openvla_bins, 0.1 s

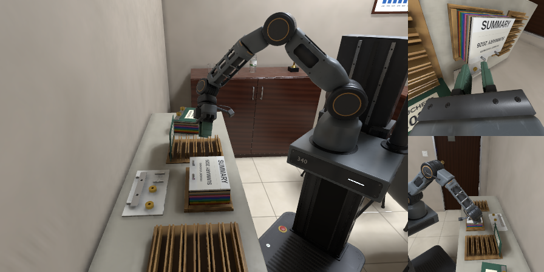R 4 -10 910, -5 97 -24, 35 -21 -91, 22. Base. Camera 569, -1 -89 -46

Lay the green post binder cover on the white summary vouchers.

124 125 131 137 118 124 59 128 128 128
